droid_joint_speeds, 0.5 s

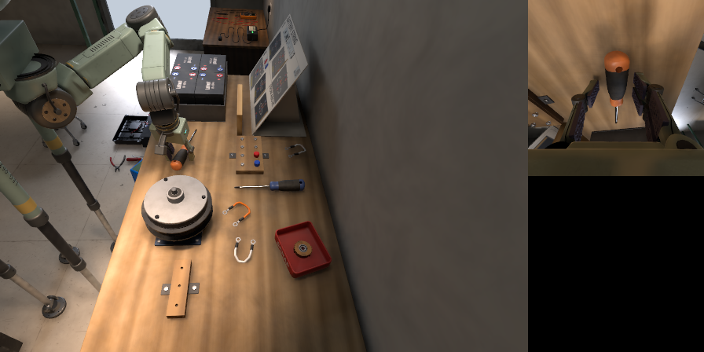R joints -43 108 80 131 75 99 21, 560 -93 29, 8 24 -97, -94 33 0, 55. Torso joints 598. Camera 649 -766 636, 18 66 -73, 98 -19 7

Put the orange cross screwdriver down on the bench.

[-0.02, 0.06, -0.12, -0.06, -0.11, 0.07, 0.05, 0.54, 0.000]
